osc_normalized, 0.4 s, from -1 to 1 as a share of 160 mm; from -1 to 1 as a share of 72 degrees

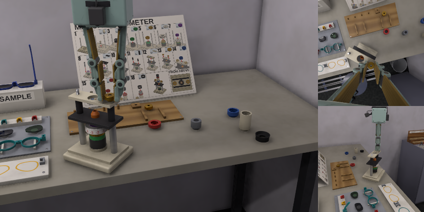R 664 262 204, 0 0 -100, 65 -76 0, 26. Base. Camera 194 -435 547, 61 67 -42, 74 -67 -1

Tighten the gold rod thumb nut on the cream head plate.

[0.003, -0.004, 0.000, -0.002, 0.003, -0.019, 0.58, 0.000, 0.000, 0.000]
